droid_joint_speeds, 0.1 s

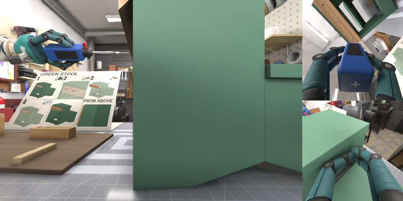R joints 101 37 -39 64 -76 65 -118, 624 64 1237, 23 85 -47, 96 -26 0, 0, tips 0 -3 142, 12 5 147, -12 3 147. L joints -21 101 35 78 10 74 48, 444 441 1236, 47 -88 -1, 61 34 -71, 35, tips 0 29 145, 12 -23 146, -12 -23 145. Torso joints 460. Base. Head 25 0. Camera 189 37 1079, 91 42 0, 42 -91 0

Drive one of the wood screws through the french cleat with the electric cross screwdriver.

[0.00, 0.00, 0.00, 0.00, 0.00, 0.00, 0.00, 1.00, 0.000, 0.000, 0.000, 0.000, 0.000, 0.000, 0.000, 0.000, 0.000, 0.00, -0.01, 0.01, 0.09, 0.00, -0.09, -0.01, 0.84, 0.000, 0.000, 0.000, 0.000, 0.000, 0.000, 0.000, 0.000, 0.000, 0.000, 0.000, 0.000, 0.00, 0.00, 0.00]
